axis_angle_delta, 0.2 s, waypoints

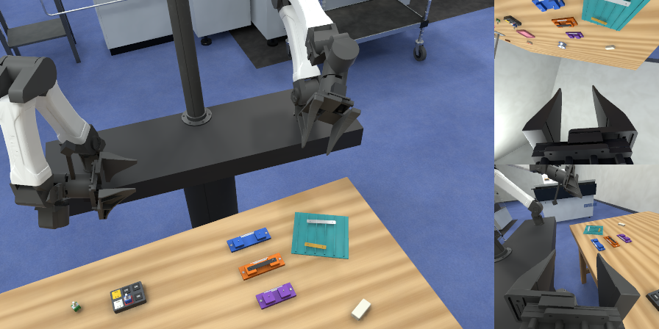R 246 -200 168, 16 97 -19, 97 -19 -17, 75. L 338 210 213, 80 -46 -37, 34 87 -36, 56. Camera 1018 -113 916, -68 16 -71, 28 96 -5

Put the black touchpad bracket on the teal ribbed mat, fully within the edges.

right position: 0.0 0.0 0.0
left position: 2.4 -2.4 -1.1; rotation: 0.62 0.15 -0.77 13.5; gripper: 5.1
